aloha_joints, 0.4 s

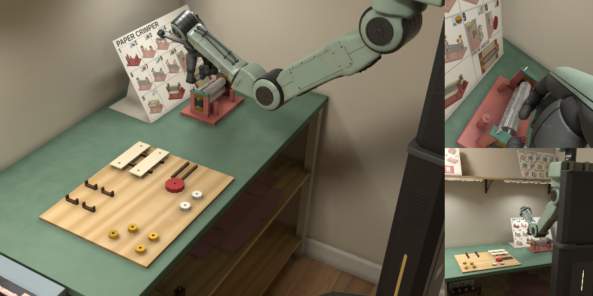R joints -1 42 72 -34 -107 74, 740 -95 142, 2 8 -100, 8 -99 -8, 16, tips 22 32 132, 22 82 135, 8 53 89, -13 48 79. Torso joints 637. Base. Camera -440 1326 1099, 50 -67 -55, -79 -62 3
[-0.010, 0.732, 1.264, -0.590, -1.872, 1.293, 0.14, 0.022, 0.032, 0.132, 0.022, 0.082, 0.135, 0.008, 0.053, 0.089, -0.013, 0.048, 0.079, 0.637, 0.000, 0.000, 0.000]

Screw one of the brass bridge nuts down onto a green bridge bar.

[-0.010, 0.732, 1.263, -0.590, -1.871, 1.293, 0.70, 0.020, -0.012, 0.147, 0.020, 0.125, 0.149, 0.008, 0.053, 0.089, -0.013, 0.049, 0.079, 0.637, 0.000, 0.000, 0.000]
